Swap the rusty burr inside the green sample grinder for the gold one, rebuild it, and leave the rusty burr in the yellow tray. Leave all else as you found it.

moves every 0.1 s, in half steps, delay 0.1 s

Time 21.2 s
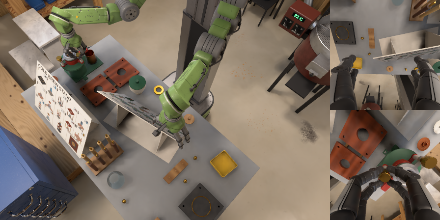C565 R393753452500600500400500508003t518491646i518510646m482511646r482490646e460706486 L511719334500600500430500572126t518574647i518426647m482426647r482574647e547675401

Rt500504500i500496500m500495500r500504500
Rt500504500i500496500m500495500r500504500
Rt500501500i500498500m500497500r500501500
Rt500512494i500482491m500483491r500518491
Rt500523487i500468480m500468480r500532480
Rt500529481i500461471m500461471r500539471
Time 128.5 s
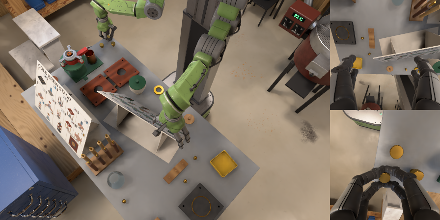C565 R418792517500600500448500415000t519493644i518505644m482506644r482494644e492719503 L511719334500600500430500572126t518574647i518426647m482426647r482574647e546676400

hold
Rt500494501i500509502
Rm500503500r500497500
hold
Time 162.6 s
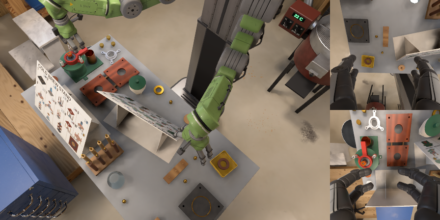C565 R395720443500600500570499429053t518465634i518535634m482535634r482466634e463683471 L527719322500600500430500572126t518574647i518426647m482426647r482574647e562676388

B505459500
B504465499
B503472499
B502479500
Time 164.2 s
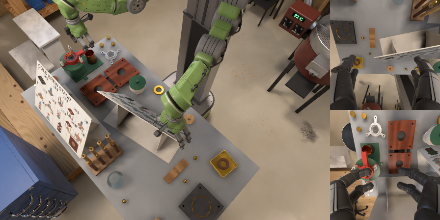C565 R409730448499600500570500428053t518465634i518535634m482535634r482466634e469694486 L512719334500600500430500572126t518574647i518426647m482426647r482574647e547676400

R607538477
R607538477
R607540477
R607538477
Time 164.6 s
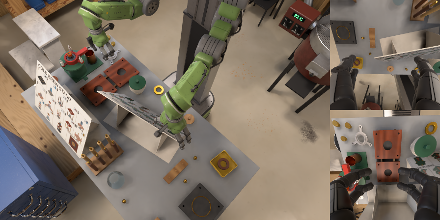C565 R435739442499600500570501429053t518465634i518535634m482535634r482466634e486704493 L512719334500600500430500572126t518574647i518426647m482426647r482574647e547676400

R607538475
R607538475
R607538475
R607538475
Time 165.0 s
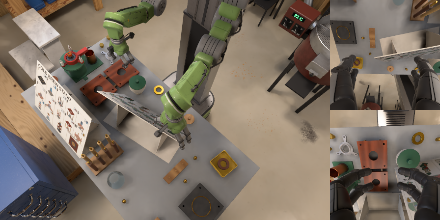C565 R457747436499600500570501428053t518465634i518535634m482535634r482466634e494710499 L512719334500600500430500572126t518574647i518426647m482426647r482574647e547676400

R607538475
R607538477
R607538475
R603540474
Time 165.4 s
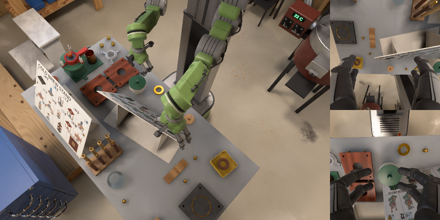C565 R480755431499600500570501428053t518465634i518535634m482535634r482466634e496715503 L512719334500600500430500572126t518574647i518426647m482426647r482574647e547676400

R591556479
R578574484
R560588486
R541592490498500498500
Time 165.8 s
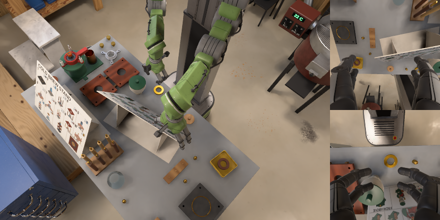C565 R495768427499600501570501429053t518465634i518535634m482535634r482466634e496717503 L512719334500600500430500572126t518574647i518426647m482426647r482574647e547676400

R527580495
R514560497
R506542501
R502526500
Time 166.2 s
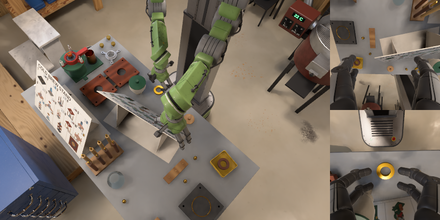C565 R500784426500600501570501429053t518465634i518535634m482535634r482466634e496719502 L512719334500600500430500572126t518574647i518426647m482426647r482574647e547676400

hold
R500502502
hold
hold
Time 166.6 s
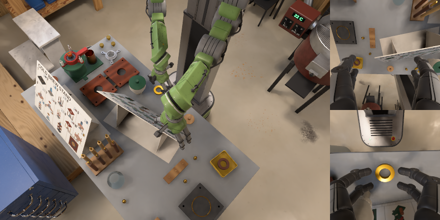C565 R500786426500600500570500429053t518465634i518535634m482535634r482466634e496719503 L512719334500600500430500572126t518574647i518426647m482426647r482574647e547676400

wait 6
R498500504
hold
R500498502
hold
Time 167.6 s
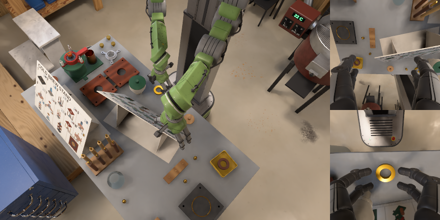C565 R500786426500600500570500429053t518465634i518535634m482535634r482466634e496719503 L512719334500600500430500572126t518574647i518426647m482426647r482574647e547676400

R500502500
R496514496
R491526489
R493534491
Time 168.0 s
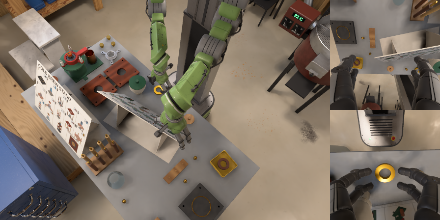C565 R499788425500600500570500429053t518465634i518535634m482535634r482466634e496719502 L512719334500600500430500572126t518574647i518426647m482426647r482574647e547676400

R498536498
R500528502
R500516502
R500508504
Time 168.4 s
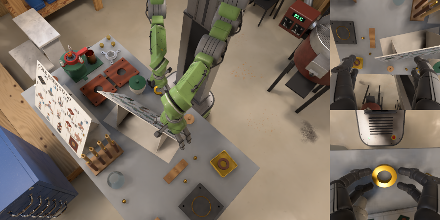C565 R499795424500600500570500429053t518465634i518535634m482535634r482466634e496719500 L512719334500600500430500572126t518574647i518426647m482426647r482574647e547676400

hold
hold
Rt500503498i500497497m500497497r500503497
Rt500509497i500491497m500491497r500508497
Rt500502499i500499500m500499500r500501500
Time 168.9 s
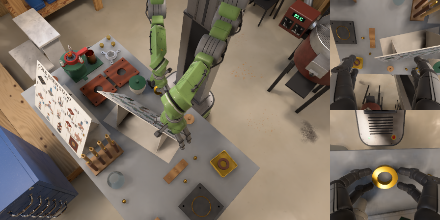C565 R499795424500600500570500429050t518467633i518533633m482533633r482467633e496719500 L512719334500600500430500572126t518574647i518426647m482426647r482574647e547676400

Rt500501499i500497500m500497500r500503500
Rt500501498i500497498m500497498r500504498
Ri500495497m500495497
Rt500504498i500495497m500495497r500505497
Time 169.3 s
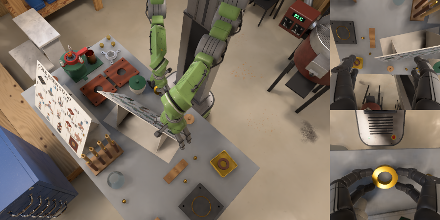C565 R499795424500600500570500429043t518470631i518529632m482530632r482470632e496719500 L512719334500600500430500572126t518574647i518426647m482426647r482574647e547676400

Ri500494497m500494497r500506497
Rt500504498r500507497
Rt500505498i500493497m500493497r500508497
Rt500506498i500492497m500492497r500509497
Ri500491496m500491496r500510496
hold
R502494502
R502472502
R500446502
